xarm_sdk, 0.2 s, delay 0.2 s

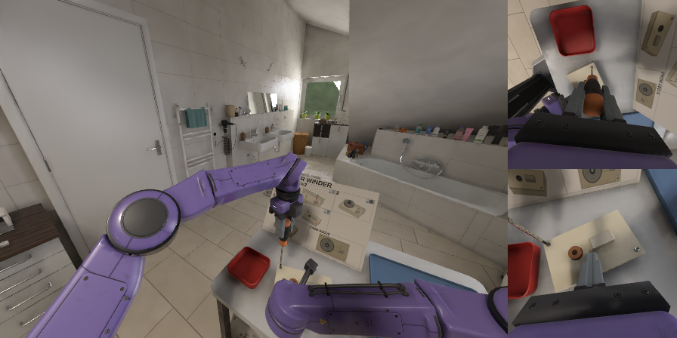R 489 -43 56, 65 -21 -73, -32 -95 0, 0. L 573 23 209, 0 0 -100, 78 -63 0, 29. Base. Camera 138 20 589, 90 21 -38, 23 -97 0
right.set_servo_cartesian([489.3, -42.9, 55.9, -179.8, -43.0, -18.5])
right.set_gripper_position(0)
left.set_servo_cartesian([573.4, 23.0, 208.9, -180.0, 0.0, 50.8])
left.set_gripper_position(265)
base.move(0.0, 0.0, 0.0)

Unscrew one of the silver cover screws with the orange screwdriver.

right.set_servo_cartesian([489.8, -43.2, 46.0, -180.3, -41.9, -18.1])
right.set_gripper_position(1)
left.set_servo_cartesian([572.0, 23.7, 207.5, -179.9, 0.0, -14.9])
left.set_gripper_position(0)
base.move(0.2, 0.0, 0.0)
